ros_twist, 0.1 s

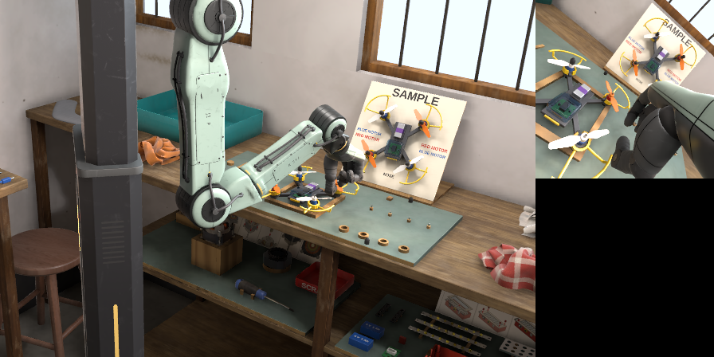R 476 184 89, 4 4 -100, 76 65 6, 10, tips 22 35 128, 24 77 130, 8 52 89, -13 48 79. Base. Camera -202 -1378 838, 27 88 -40, 96 -27 6

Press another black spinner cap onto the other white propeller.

twist: {linear: {x: 0.053, y: -0.264, z: -0.007}, angular: {x: 0.00, y: 0.01, z: -0.46}}
gripper: {position: 0.010}
thumb: {thumb_x: 0.000, thumb_y: 0.000, thumb_z: 0.000}
index: {index_x: 0.000, index_y: 0.000, index_z: 0.000}
middle: {middle_x: 0.000, middle_y: 0.000, middle_z: 0.000}
ring: {ring_x: 0.000, ring_y: 0.000, ring_z: 0.000}
cmd_vel: {linear: {x: 0.000, y: 0.000}, angular: {z: 0.00}}
